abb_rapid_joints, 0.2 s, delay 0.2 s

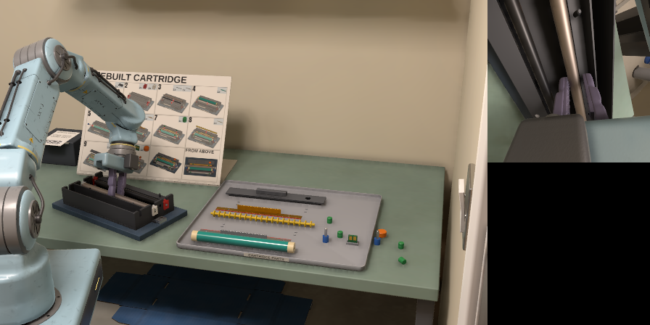R joints -90 59 -25 80 -13 94 69, 187 486 830, -8 -55 -83, -55 -67 50, 20. Torso joints 491. Base. Camera 447 -1078 1529, 3 93 -37, 100 -4 -2
MoveAbsJ [-90.4,58.6,-24.7,80.4,-13.1,94.3,69.2], vmax, fine, tool0;
g_MoveTo 20.0;
Set_torso [490.8];
Set_base [0.0,0.0,0.0];

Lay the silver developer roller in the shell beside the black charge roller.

MoveAbsJ [-90.3,58.5,-24.7,79.6,-13.8,95.5,68.9], vmax, fine, tool0;
